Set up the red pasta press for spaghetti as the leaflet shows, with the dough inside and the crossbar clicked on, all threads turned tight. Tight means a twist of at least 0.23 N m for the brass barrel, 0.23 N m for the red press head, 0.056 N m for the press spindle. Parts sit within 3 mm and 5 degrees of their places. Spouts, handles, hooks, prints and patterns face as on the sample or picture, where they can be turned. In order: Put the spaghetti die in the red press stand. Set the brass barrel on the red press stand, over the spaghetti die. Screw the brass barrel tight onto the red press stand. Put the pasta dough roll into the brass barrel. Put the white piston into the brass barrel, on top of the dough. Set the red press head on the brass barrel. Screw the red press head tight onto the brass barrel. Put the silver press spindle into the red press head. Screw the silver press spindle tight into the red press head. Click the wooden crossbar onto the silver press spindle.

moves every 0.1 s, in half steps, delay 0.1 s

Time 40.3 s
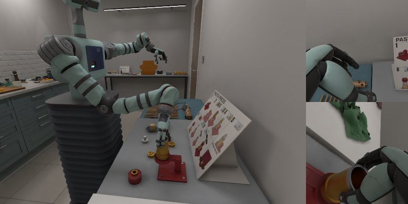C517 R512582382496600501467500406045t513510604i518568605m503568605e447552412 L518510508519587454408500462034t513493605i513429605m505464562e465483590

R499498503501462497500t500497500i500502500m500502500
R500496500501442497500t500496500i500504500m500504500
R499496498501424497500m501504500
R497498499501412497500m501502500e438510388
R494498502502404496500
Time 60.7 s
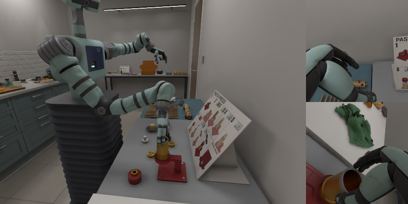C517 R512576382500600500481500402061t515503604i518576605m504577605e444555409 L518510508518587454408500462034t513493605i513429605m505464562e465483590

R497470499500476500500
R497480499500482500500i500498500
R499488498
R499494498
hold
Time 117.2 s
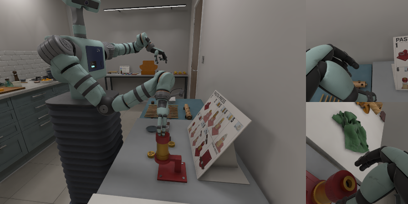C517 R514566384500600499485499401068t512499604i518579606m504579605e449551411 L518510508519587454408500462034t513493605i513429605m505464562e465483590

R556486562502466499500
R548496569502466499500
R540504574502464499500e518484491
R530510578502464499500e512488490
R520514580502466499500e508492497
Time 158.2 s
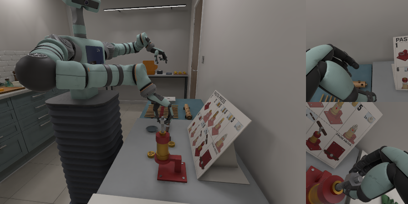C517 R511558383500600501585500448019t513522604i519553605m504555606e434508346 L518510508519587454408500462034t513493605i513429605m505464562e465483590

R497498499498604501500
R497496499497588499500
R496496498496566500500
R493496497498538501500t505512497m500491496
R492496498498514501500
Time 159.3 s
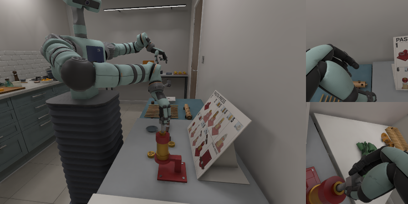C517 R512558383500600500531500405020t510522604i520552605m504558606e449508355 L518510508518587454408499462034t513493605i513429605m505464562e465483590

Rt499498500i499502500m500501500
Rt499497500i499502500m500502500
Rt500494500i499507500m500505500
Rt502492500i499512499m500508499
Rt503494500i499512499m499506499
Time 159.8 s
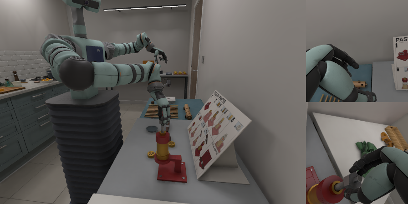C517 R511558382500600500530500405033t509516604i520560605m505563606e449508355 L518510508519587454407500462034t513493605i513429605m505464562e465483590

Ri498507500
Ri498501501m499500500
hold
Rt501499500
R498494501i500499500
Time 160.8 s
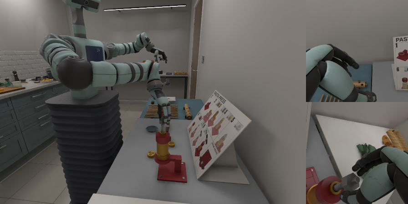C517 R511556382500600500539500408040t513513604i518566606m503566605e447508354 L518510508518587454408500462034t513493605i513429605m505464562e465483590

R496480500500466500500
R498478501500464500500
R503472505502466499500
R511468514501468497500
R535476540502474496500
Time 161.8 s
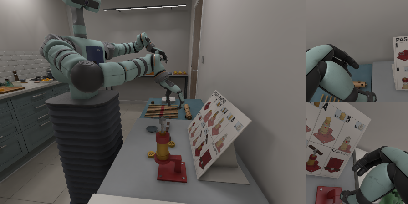C517 R527551406505600506577500437040t513513604i518566606m503566605e456513363 L518510508518587454408500462034t513493605i513429605m505464562e465483590

R524532594507484493500
R518538595507484493500
R511542592508484495500
R507548590508484495500
R502552589508484495500
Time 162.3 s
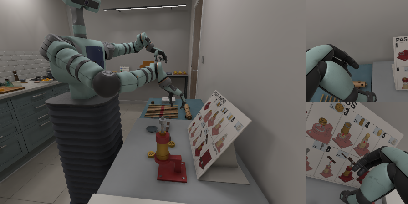C517 R533562432508599514586500449040t513513604i518566606m503566605e463522378 L518510508519587454408500462034t513493605i513429605m505464562e465483590

R496554588508484495500
R491556586508484495500
R487560584510484496500
R484564579510484496500e500528545
R483566577510484496500e498526546
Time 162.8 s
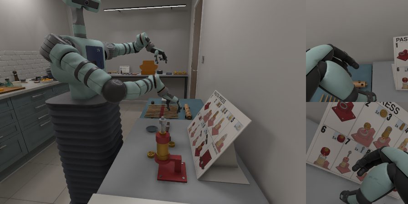C517 R531578455509597522593500463040t513513604i518566606m503566605e464531391 L518510508519587454408500462034t513493605i513429605m505464562e465483590

R480568574510484496500e494528546
R479572568510484496500e491530546
R478574559510484496500e489528542
R481572548510486496500e489524538
R486558530508490497500
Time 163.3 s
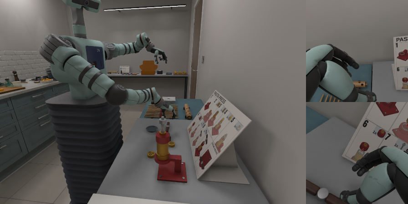C517 R527598473508595531598499478040t513513604i518566606m503566605e462538404 L518510508519587454408500462034t513493605i513429605m505464562e465483590

R490544514504494500500
R495522503503496501500
R497506499
hold
hold
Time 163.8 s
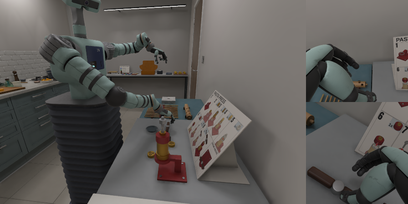C517 R525605476506594533598500481040t513513604i518566606m503566605e460540406 L518510508519587454408500462034t513493605i513429605m505464562e465483590

hold
hold
R498496497
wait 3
R499514506
R500530512
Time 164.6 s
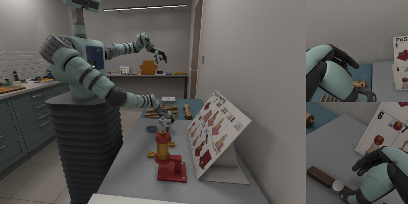C517 R526606476506594533598500481040t513513604i518566606m503566605e460540407 L518510508519587454408500462034t513493605i513429605m505464562e465483590

R500534512
R500532512
R499530510
R500526507
R499514503
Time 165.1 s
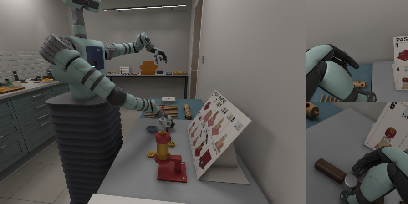C517 R526616479506594533598500481040t513513604i518566606m503566605e458543416 L518510508519587454408500462034t513493605i513429605m505464562e465483590

hold
hold
Rt500503501i500496500m500497500
Rt500505501i500494500m500495500
Rm500495500
Rt500505500i500494500m500495500
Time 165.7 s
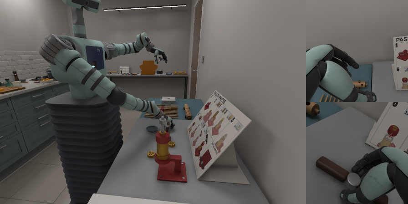C517 R526616479506594533598500481032t513516605i518561606m503562605e458543417 L518510508518587454408500462034t513493605i513429605m505464562e465483590

Rt500505500i500494500m500495500
Rt500505500i500494500m500495500
Rt500505500i500493500m500495500
Rt500506500i500493500m500495500
Rt500501499i500498499m500495500
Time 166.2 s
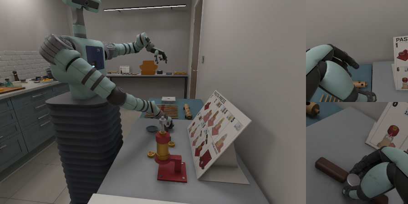C517 R526616479506594533598500481020t513522605i518553606m504555605e458543417 L518510508518587454408500462034t513493605i513429605m505464562e465483590

Rm500495500
Rt500504499i500495499m500499500
Rt501510498i500493498m500500499
Rt501514497i500490498m500499499
Rt501515496i499490497m500497498
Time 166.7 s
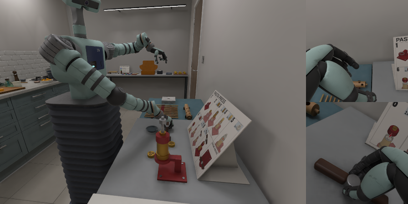C517 R526616479506594533598500481017t512522605i518552606m503553605e458543417 L518510508518587454408500462034t513493605i513429605m505464562e465483590

R497494499
R497482499t502513497
R499468498
R498446497e516484469
R497424492e520478457
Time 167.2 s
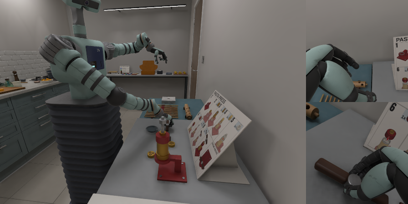C517 R526610479507594533598500481017t512523604i518552606m503553605e460541413 L518510508518587454407500462034t513493605i513429605m505464562e465483590

R496410486500498500500e517474449
R494400480e517472444
R493398471e516470443
R494400464e511468443
R490402454501498502500e508464438
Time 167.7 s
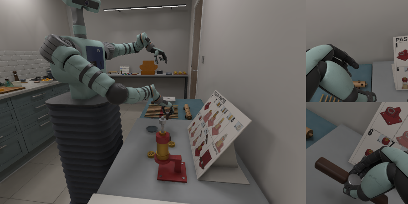C517 R525584473507594533598499482016t512523605i518551606m503553605e464534397 L518510508518587454407500462034t513493605i513429605m505464562e465483590

R490408447e504460436
R489414438500498500500e500460433
R488418432e494458430
R485426424e487458428
R486432419e479456426
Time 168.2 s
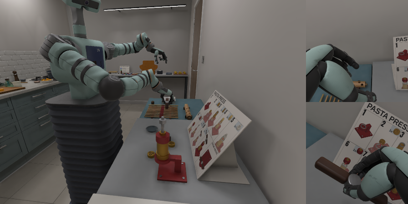C517 R522562456506594533599499483016t512523605i518551606m503553605e462523378 L518510508518587454407500462034t513493605i513429605m505464562e465483590

R486440414e472456426
R484446408501498502500
R482456405
R483462402
R484468399
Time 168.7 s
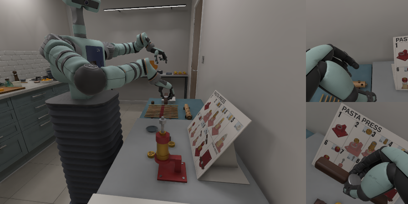C517 R519549431506594534599500484016t512523605i518551606m503553605e451511358 L518510508518587454407500462034t513493605i513429605m505464562e465483590

R484474399500498500500
R482480400
R481486399
R482492397
R484498399
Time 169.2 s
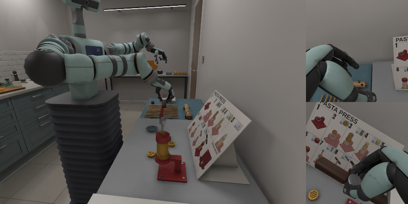C517 R514545403505594534599500485016t512523605i518551606m503553605e432501343 L518510508518587454407500462034t513493605i513429605m505464562e465483590

R483504406498498501500
R484508415
R487512435
R491512456
R495506477
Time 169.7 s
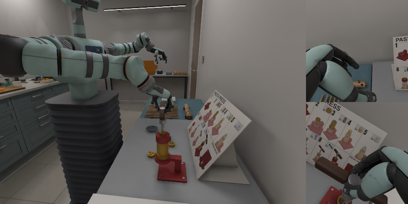C517 R511548383505594534599500486016t512523605i518551606m503553605e420495339 L518510508519587454408500462034t513493605i513429605m505464562e465483590

hold
hold
hold
hold
hold
R498496504
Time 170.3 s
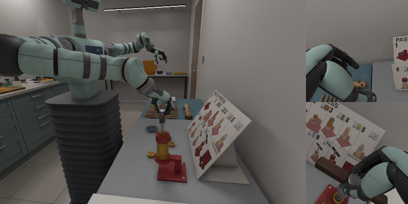C517 R511548382505594533599500486016t512523605i518551606m503553605e419495339 L518510508519587454407500462034t513493605i513429605m505464562e465483590

hold
hold
hold
R498498501500502500500
R499500503500504500500
R499500503500506500500
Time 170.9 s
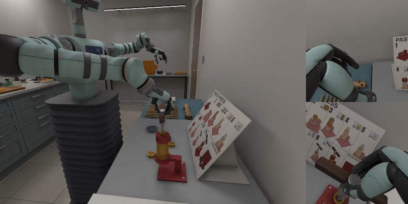C517 R511548382505594533599500485016t512523605i518551606m503553605e420495339 L518510508519587454408500462034t513493605i513429605m505464562e465483590

R498502501500506500500
R498506501500506500500
R498508501
R498510501499502498500
R498512501
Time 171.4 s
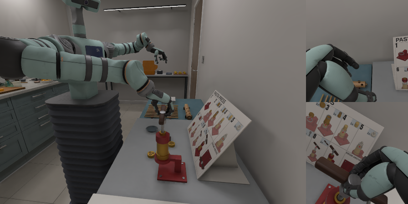C517 R511551383507594533598500481016t512523605i518551606m503553605e420497339 L518510508519587454408500462034t513493605i513429605m505464562e465483590

R498510501
R498508501
hold
hold
hold
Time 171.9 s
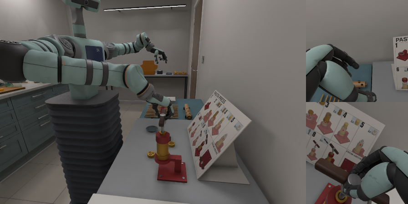C517 R511553383507594533598500480017t513523605i518551606m503553605e420499339 L518510508519587454408500462034t513493605i513429605m505464562e465483590

Rt501506499i500495499m500498500
R498496501t501500500i500499500m500499500
Rt500499500i500501500m500501500
Rt500499500i500502500m500502500
Rt500498500i500502500m500503500
Rt500498500i500503500m500503500
Rt500495499i500508499m500505500
Rt500497500i500507499
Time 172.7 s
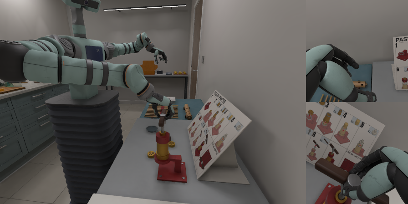C517 R511553383507594533598500480023t513520605i518555606m503556605e420498339 L518510508519587454408500462034t513493605i513429605m505464562e465483590

Rt500499500i500505499
Ri500501500
R498494501m500501500
R498492501
R497488499
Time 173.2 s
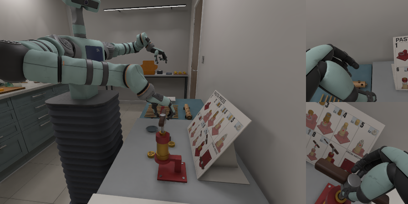C517 R511553383507594533598500480030t513518605i518560605m503560605e420498339 L518510508519587454408500462034t513493605i513429605m505464562e465483590

R496484500
R497480502
R498476501
R498480501
hold
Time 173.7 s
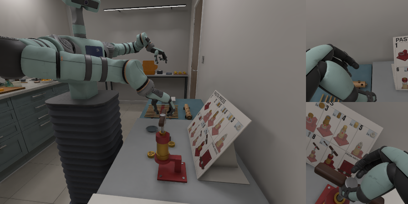C517 R511548382507594533598499480030t513518605i518560606m503560605e420496339 L518510508519587454408500462034t513493605i513429605m505464562e465483590

hold
hold
R499496503488500503500t500506500i500494500m500496500
R498498504475500506500
R497498507471500507500t500506500i500494500m500496500
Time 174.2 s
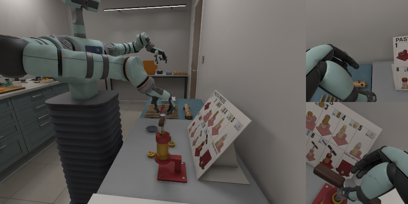C517 R511548383505597524598500480023t513522605i518556606m503558605e422496339 L518510508519587454408500462034t513493605i513429605m505464562e465483590

R499498506471500507500t500505500i500494500m500495500
R499498506471500507500t500504500i500494500
R496500505473500505500t500505500i500494500m500495500
R497500502482500502500t500505500i500495500m500495500
R498502501t500505500
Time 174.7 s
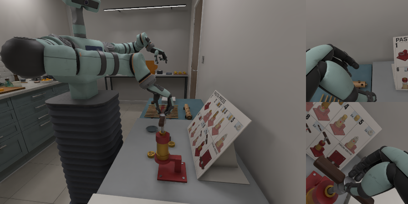C517 R511549383500600501598500480009t513528605i518548606m503551605e429497342 L518510508518587454408500462034t513493605i513429605m505464562e465483590

R497504502m500495500
R496508500t500506498i500496498m500499499
R496516500t500501499i500499499m500498500
R498522501
R497526499t500502499m500501500
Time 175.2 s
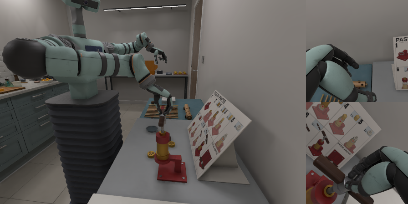C517 R511550383501600500598499480004t513531604i518548605m503547605e429498342 L517510508519587454408500462034t513493605i513429605m505464562e465483590

R497526499t501509497i500494498m500499499
Rt502516494i499489496m501497498
R497524499t502521492i499486495m501495498
R497514499
R496504500t502513495
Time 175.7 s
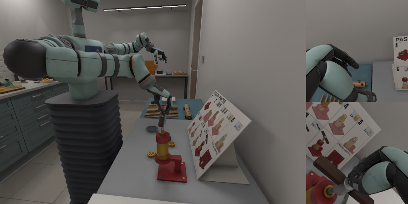C517 R512550383501600500598498480000t513541601i517546605m504545603e429498342 L518510508519587454408500462034t513493605i513429605m505464562e465483590

R493492500t502510496
R491484501t500491503i500501500m499502502
R494484502
hold
hold
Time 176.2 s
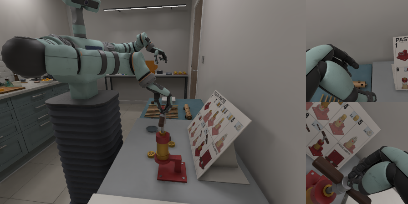C517 R511548383500600500598500480000t512533604i518546605m503547605e429496342 L517510508519587454408500462034t513493605i513429605m505464562e465483590

hold
R499480498502500499500t500498500i500502500m500502500
R496462490504502500500t500492500i500508500m500507500
R491456468511508498500t500487500i500513500m500513500
R487458442518512495500t500483500i500517500m500516500
